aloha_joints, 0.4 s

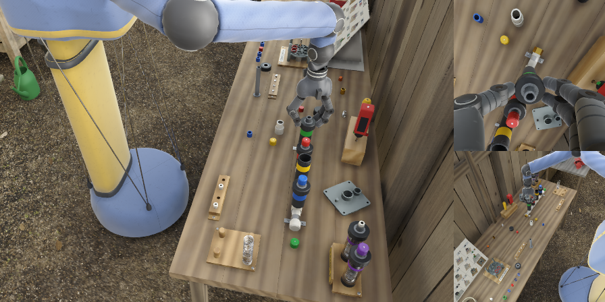R joints 88 42 -102 88 -76 -2 118, 834 -309 183, 1 0 -100, 95 32 1, 44, tips 0 -35 176, 15 31 178, -15 32 178. Torso joints 870. Base. Camera 720 -1337 1019, -11 70 -70, 99 16 0
[1.529, 0.725, -1.781, 1.529, -1.322, -0.034, 2.054, 0.29, 0.000, -0.035, 0.176, 0.015, 0.031, 0.178, -0.015, 0.032, 0.178, 0.870, 0.000, 0.000, 0.000]

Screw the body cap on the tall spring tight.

[1.502, 0.729, -1.730, 1.527, -1.358, -0.057, 2.792, 0.18, 0.000, -0.020, 0.172, 0.015, 0.019, 0.175, -0.015, 0.015, 0.173, 0.867, 0.000, 0.000, 0.001]
